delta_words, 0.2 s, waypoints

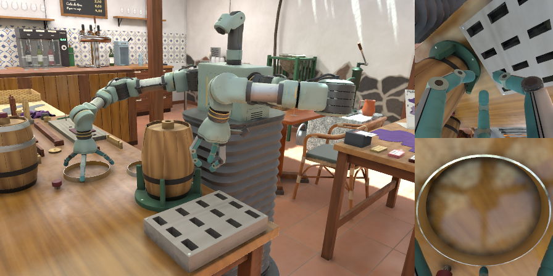R -487 538 1205, 0 100 0, 95 0 -33, 142, tips 0 -109 127, 95 54 129, -96 55 128. L 11 350 872, -16 97 19, 63 25 -74, 34, tips 0 25 147, 21 -12 147, -21 -12 147. Base. Camera 545, 1 30 95, 100 -3 0

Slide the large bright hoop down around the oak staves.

R down 2 tipaway 0t500502501i499499501m502499501 L open 1t500500500i500500500m500500500 B500500500
